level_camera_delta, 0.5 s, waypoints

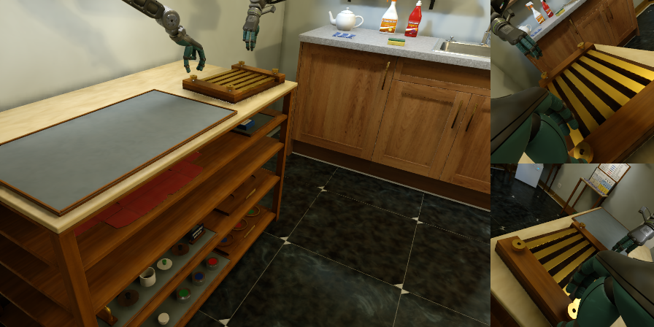R 48 344 1714, -1 100 1, -29 1 -96, 42, tips 15 19 124, 24 75 126, 6 75 125, -10 40 66. L -190 380 1416, 1 100 -1, -68 0 -73, 42, tips 15 -18 125, 23 -75 125, 6 -75 125, -10 -40 66. Base. Camera 1295, 2 50 87, 100 -5 0

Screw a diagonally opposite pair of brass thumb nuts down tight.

R537513455501382498499t500500500i500500500m500500500r500500499 L500500500500500500501t500500500i500500500m500500500r500500500 B500500500
